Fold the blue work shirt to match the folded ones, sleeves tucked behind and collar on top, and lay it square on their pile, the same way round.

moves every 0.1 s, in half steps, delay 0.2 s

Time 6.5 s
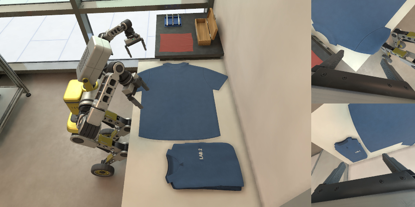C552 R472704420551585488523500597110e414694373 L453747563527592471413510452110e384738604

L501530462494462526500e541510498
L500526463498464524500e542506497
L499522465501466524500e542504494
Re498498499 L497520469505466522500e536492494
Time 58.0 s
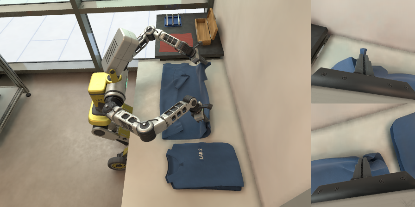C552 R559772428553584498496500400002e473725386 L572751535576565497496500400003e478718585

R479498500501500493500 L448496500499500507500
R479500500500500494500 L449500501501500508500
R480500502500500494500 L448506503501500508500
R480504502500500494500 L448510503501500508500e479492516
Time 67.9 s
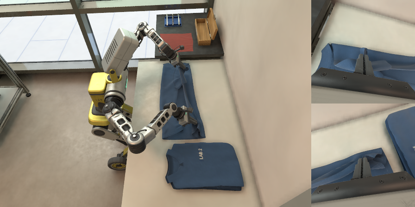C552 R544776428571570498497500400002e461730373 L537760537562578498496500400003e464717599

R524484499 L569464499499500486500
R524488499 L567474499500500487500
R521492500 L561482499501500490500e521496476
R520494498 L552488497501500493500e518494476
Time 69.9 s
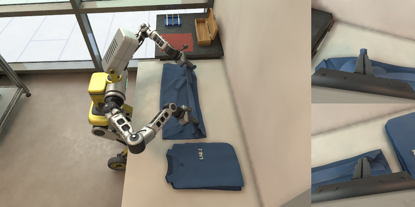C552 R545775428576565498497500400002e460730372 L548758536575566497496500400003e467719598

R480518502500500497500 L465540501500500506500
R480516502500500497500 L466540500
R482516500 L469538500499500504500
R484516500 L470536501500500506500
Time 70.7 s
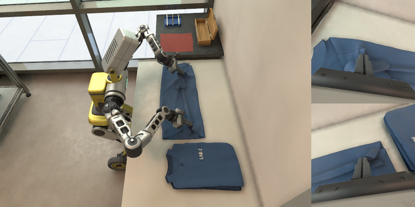C552 R536782429578562498497500400002e456735369 L533774537570571497496500400003e464725603

R492512501 L487522500
R494508500 L490518499500500503500
R497504500 L494510500
hold
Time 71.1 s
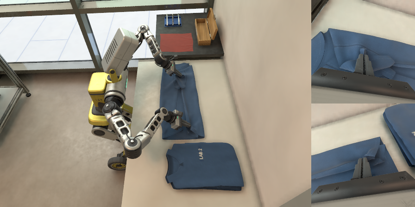C552 R534785428578562498497500400002e456736369 L529780537569573498496500400003e464726603

hold
hold
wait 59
R496500502
R492500501500500503500
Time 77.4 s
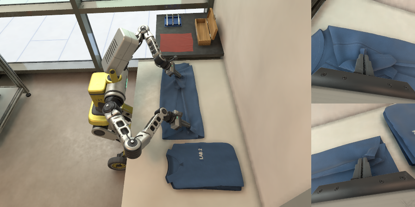C552 R534785429578562498497500400002e455736369 L528782537568573498496500400003e464727603

R487500500
R484500500500500506500
R484500500499500507500
R484500500499500507500
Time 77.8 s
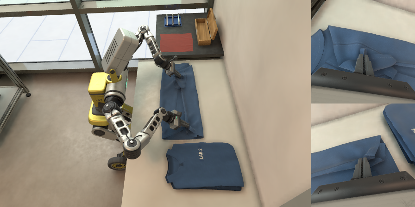C552 R532785429577564498497500400002e455736368 L528782537568573498496500400003e464727603

R483500499500500506500
R484500500500500506500
R487500500500502506500
R490498499499502504510 L500500500500500500510
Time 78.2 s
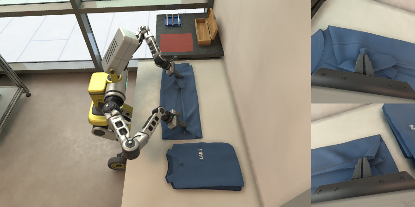C552 R528785429574567498497500400002e453736368 L528782537568573498496500400003e464727604

R494498498499500502508 L499500502500500500507
R498500493500500500508 L500500503500500500505
R501502490e490496494 L500498503
R501502490500500500509 L500498503500500500510
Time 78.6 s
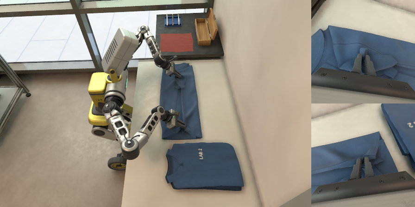C552 R526785428572569497496500400012e453735367 L528782537568573498496500400010e464727604

R499500492 L497500503
R499500492500500500510 L497500503500500500509
R499500492
R501500490500500500509 L500500503500500500510
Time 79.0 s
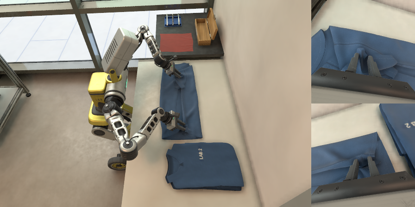C552 R526785426572569497496500400037e451735366 L528781538568573497496500400037e463727604

R501500490 L499500504
R499498492 L497496503
R493486496502500504500 L494482500499500502500
R488472498501500508500 L493468499499500504500
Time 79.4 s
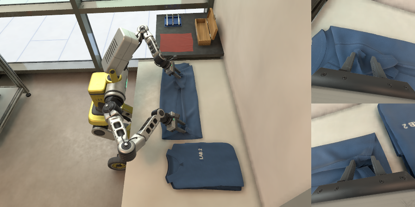C552 R526785424572569497496500400046e449736365 L528781538568573497496500400047e462727605

R489460501499500510500 L494456500500500506500
R492454501500500513500 L497450503501500508500
R496450499500500516500 L502448501501500511500
R501448498500500516500 L510450498501500514500e503468484
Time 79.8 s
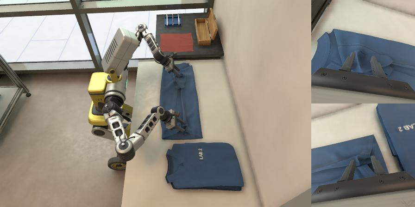C552 R524778424568574498496500400046e447734365 L526773538566575497496500400047e460725605

R508448499501500517500e514466514 L521452497501500514500e509464477
R516448500501500517500e519462518 L533452499501500514500e516472475
R524452499500500516500 L541458501500500516500e523478473
R528458498500500513500 L545464499500500513500
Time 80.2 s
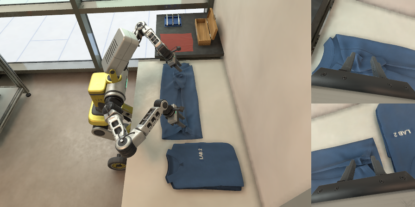C552 R525767424558581498496500400046e449728367 L530762538557582498496500400047e461719602

R530462499501500511500 L544470498501500511500
R525470498501500508500 L539476497501500508500
R516484500499500504500 L524488499
R506494500
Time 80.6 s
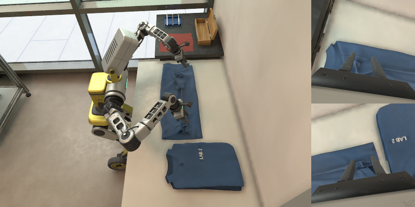C552 R531758423550587499497500400046e454722372 L539755538549587498496500400047e466714596

R500498500500500500500
hold
hold
hold
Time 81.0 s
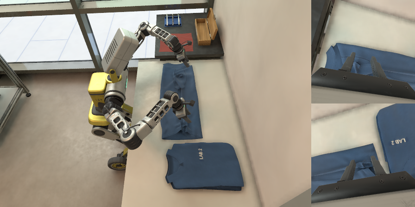C552 R532756423548588499497500400046e456721373 L541754538548588498496500400047e468714594

B500500498
B500500496
B500500494
B500500492
B500500490
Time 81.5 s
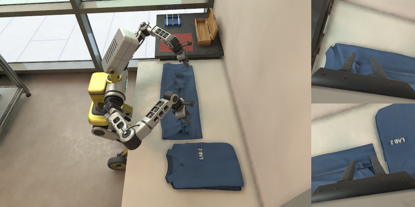C552 R532756423548588498496500400046e455721373 L541754537548588498496500400047e469714593

B500500489
B500500489
B500500487
B500500486
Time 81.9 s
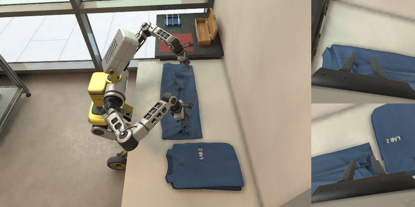C552 R529756419548588497493500400046e452721372 L543754533548588496492500400047e472714592

B500500485
B500500484
B500500483
B500500483
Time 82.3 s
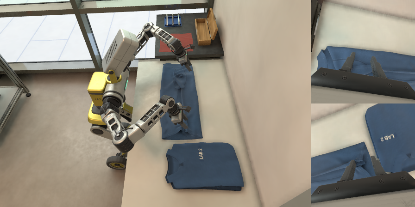C552 R526756413548588495488500401046e447721370 L545754527548588494488500401047e476714589

B500500483
B500500483
B500500483
B500500483
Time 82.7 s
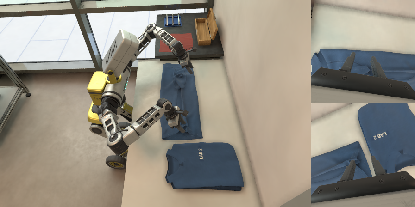C552 R522756407548588492483500401046e440721368 L546754520548588491483500402047e481714585

B500500484
B500500484
B500500485
B500500486
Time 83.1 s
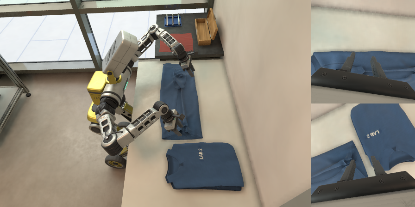C552 R517756401547588490478500402046e434721366 L548754512547588489478500403047e486714581

B500500487
B500500488
B500500490
B500500492
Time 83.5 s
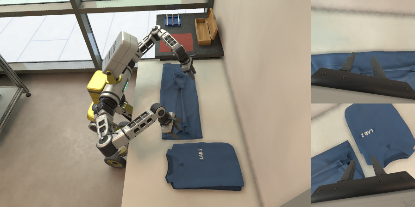C552 R514756397547588488474500403046e429721365 L548754507547588487474500403047e490714578

B500500493
B500500494
B500500496
B500500498
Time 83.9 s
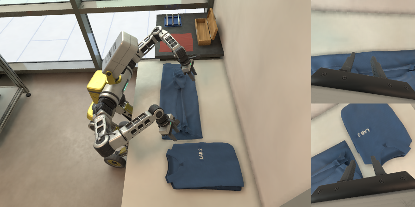C552 R512756395546588487472500404046e425721365 L549754503546588486471500404047e492714576

hold
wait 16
B497500500
B488500500
B476500500
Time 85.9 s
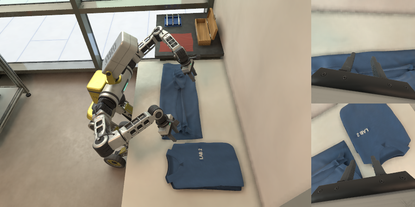C552 R511756394546588486471500404046e424721365 L549754502546588486471500404047e493714575

B473500500
B482500500
B494500494
B501500480
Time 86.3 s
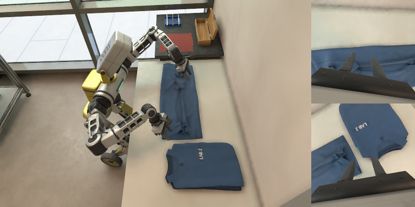C552 R501756396547587486471500404046e416721367 L540753505546587486471500404047e485714577

B502500463
R497500497 L500500497 B501500448
L500500497 B500500441
R498500499 B500500441
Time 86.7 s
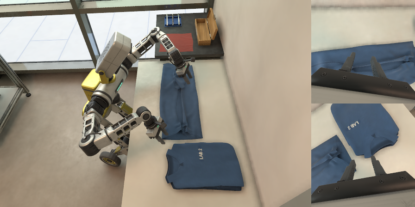C552 R494756389545588482464500407046e408721367 L540754494545588482463500407047e489714572

B500500449
B500500463
R502500501 B499500482
L500500503
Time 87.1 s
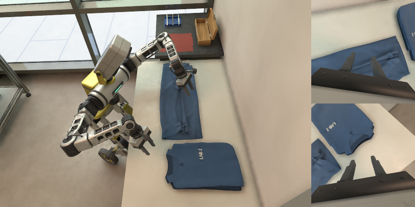C552 R475756374542587475449500414046e386721367 L539754470541588475448500415047e501714555

R503500503
hold
hold
hold
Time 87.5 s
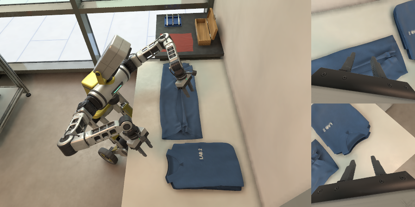C552 R473756373541588475447500415046e382721368 L538754468541588474447500415047e503714552

R508500506500498497500 L502500488500498500500
R518500516500494497500 L504502477500494497500
R525502524498490496500 L505504463500490497500
R531504529498488493503 L508506454500488497503
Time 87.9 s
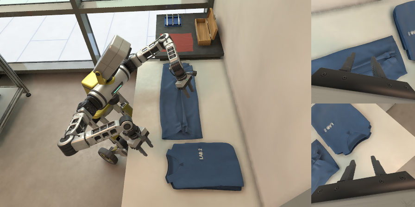C552 R474756374543587475448501414046e382721368 L538754466541587475448500415047e503714552

R537506534499486492500 L508508447501486496500
R540506539499484492503 L508512441500484494504
R542508543499482489500 L509514437500482494500
R541512545498480487500 L510516432500480494500
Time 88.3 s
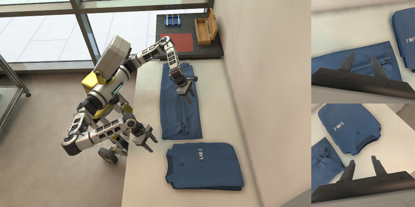C552 R480757380548585478455502411049e387720368 L540755457545586478455501411050e504711540

R539518546498478487500e521502503 L509520431498478493500
R538520548498478487503 L507524433499478492503
R535522548499478486500 L506524434499478492500
R531524547499478486500 L506528437501478493500
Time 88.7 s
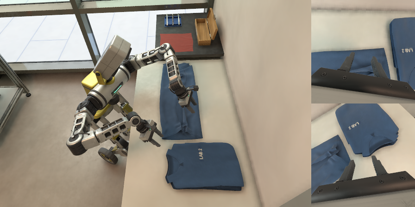C552 R490761391559579485471504404054e392721368 L542760441553584487471503404054e504711522

R525524545499478486500 L505528441501478493500
R521524544498478487500 L504528443498478493500
R515526541498482490500 L502530449498482493500
R510528537501488493503 L500530453500488494503
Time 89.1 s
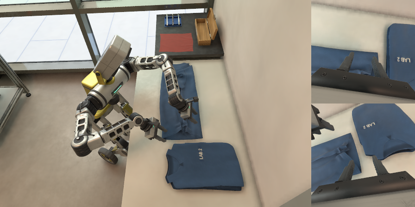C552 R496765400568574494486504401054e396724368 L543765428558582496486504401054e499716502

R507530532501494496500 L501530459
R504532527e516502503 L500532463
R501532524e516504503 L499532470500500500500
R499528517 L498528475
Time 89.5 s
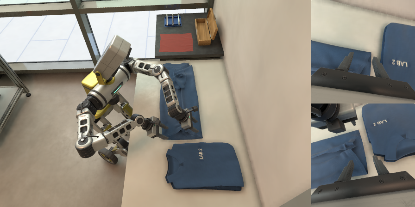C552 R499772409572570500496504400057e400728368 L543772417561579501497504400057e493724487

R498522512 L500522482
R499516510 L500516487
R499508507
R499502502
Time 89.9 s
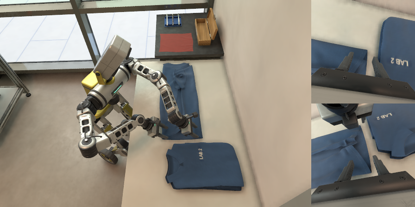C552 R499778412572569500496504400057e403729369 L543778412561580502497504400057e489730480

hold
hold
R500508500 L499510502
R500518500500498500500 L500518503
R500526500 L500526503
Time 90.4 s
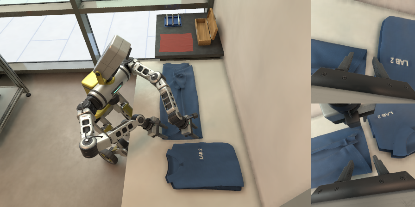C552 R499779413572570500496504400057e403730369 L543779412561579501497504400057e488731480

R500528497 L499528504
R500524500 L499526504
R500520500 L500520506
R500512500
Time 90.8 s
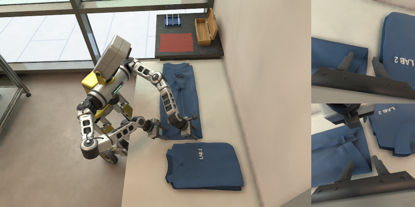C552 R499783413572570501497504400057e404733368 L543784412561579501496504400057e489733480

L500504500
hold
hold
hold
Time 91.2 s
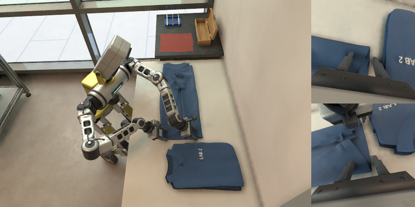C552 R499786413572569501497504400057e404734368 L543786413561579501497504400057e490734481

hold
R500502500 L500502500
R500504500 L500506500
L499508502
R500502500 L499508502
R502502501 L500508500
